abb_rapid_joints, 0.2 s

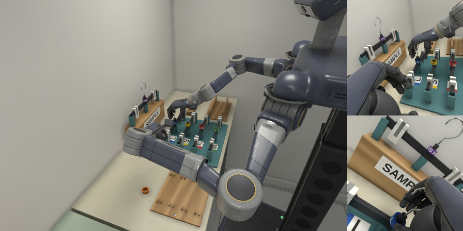R joints 13 81 -102 87 27 -62 85, 573 45 110, 26 6 -96, 94 19 27, 28, tips 15 25 124, 21 69 125, 4 68 125, -13 69 122, -28 71 110. L joints 79 75 -82 78 130 -78 -41, 450 308 194, -18 -52 -83, -74 63 -23, 38, tips 15 -20 124, 24 -73 125, 6 -73 126, -10 -40 66, -22 -39 59. Torso joints 583. Base. Camera 66 819 698, 47 -71 -52, -84 -53 -3
T_ROB_R: MoveAbsJ [12.9,80.9,-102.2,87.2,27.3,-62.1,84.9], vmax, fine, tool0;
T_ROB_R: g_MoveTo 28.4;
T_ROB_R: Set_thumb [15.3,24.9,124.2];
T_ROB_R: Set_index [20.6,68.6,125.1];
T_ROB_R: Set_middle [3.7,68.0,125.3];
T_ROB_R: Set_ring [-12.6,68.7,121.5];
T_ROB_R: Set_little [-27.8,70.7,109.6];
T_ROB_L: MoveAbsJ [79.3,75.0,-81.9,78.1,129.7,-77.5,-40.6], vmax, fine, tool0;
T_ROB_L: g_MoveTo 37.9;
T_ROB_L: Set_thumb [15.2,-20.4,124.1];
T_ROB_L: Set_index [23.8,-73.4,125.4];
T_ROB_L: Set_middle [6.2,-73.2,125.6];
T_ROB_L: Set_ring [-10.1,-40.2,66.2];
T_ROB_L: Set_little [-21.6,-39.4,59.5];
Set_torso [583.2];
Set_base [0.0,0.0,0.0];

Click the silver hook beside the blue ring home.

T_ROB_R: MoveAbsJ [12.8,80.5,-102.3,86.5,28.3,-61.8,84.1], vmax, fine, tool0;
T_ROB_R: g_MoveTo 28.5;
T_ROB_R: Set_thumb [15.2,24.5,124.3];
T_ROB_R: Set_index [21.6,68.0,125.1];
T_ROB_R: Set_middle [3.8,68.1,125.2];
T_ROB_R: Set_ring [-12.8,68.5,121.5];
T_ROB_R: Set_little [-27.7,70.9,109.6];
T_ROB_L: MoveAbsJ [78.9,75.1,-81.9,77.6,129.7,-77.6,-40.6], vmax, fine, tool0;
T_ROB_L: g_MoveTo 38.1;
T_ROB_L: Set_thumb [14.5,-20.5,124.1];
T_ROB_L: Set_index [23.8,-74.0,125.2];
T_ROB_L: Set_ring [-10.1,-40.2,66.1];
T_ROB_L: Set_little [-21.0,-39.5,59.0];
Set_torso [582.1];
